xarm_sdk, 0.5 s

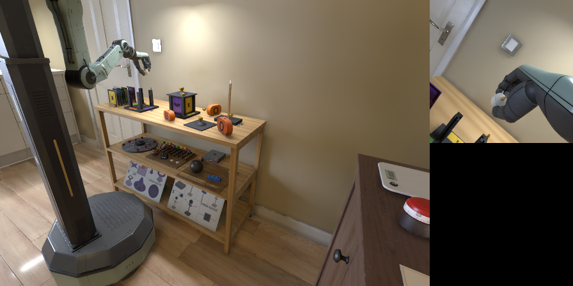R 538 239 1033, 44 16 -88, 82 32 47, 29, tips 20 30 149, 31 79 150, 8 79 150, -14 52 67. Base. Camera -275 -1096 1185, 69 59 -42, 66 -75 3
arm.set_servo_cartesian([537.6, 238.8, 1032.5, 152.1, 0.2, 111.1])
arm.set_gripper_position(216)
arm.move_thumb(19.6, 30.3, 148.8)
arm.move_index(31.1, 78.6, 150.1)
arm.move_middle(8.0, 78.7, 149.7)
arm.move_ring(-14.2, 51.6, 67.4)
base.move(0.0, 0.0, 0.0)

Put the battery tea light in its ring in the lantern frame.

arm.set_servo_cartesian([520.8, 239.7, 1008.8, 160.6, 0.3, 111.8])
arm.set_gripper_position(106)
arm.move_thumb(21.4, 47.2, 144.9)
arm.move_index(29.8, 69.2, 147.8)
arm.move_middle(7.8, 72.4, 147.5)
arm.move_ring(-14.1, 51.6, 67.5)
base.move(-0.1, 0.0, 0.0)
